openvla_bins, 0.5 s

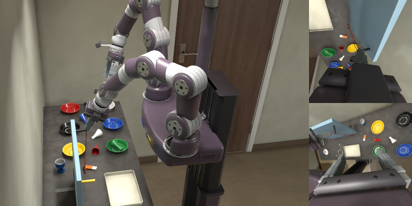R -222 -127 1778, -29 95 13, -30 -22 93, 94. L -292 102 1610, -48 68 56, -88 -34 -34, 0. Camera 1281, 6 -86 -51

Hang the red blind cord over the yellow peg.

127 128 128 128 128 128 255 146 117 126 68 143 133 0
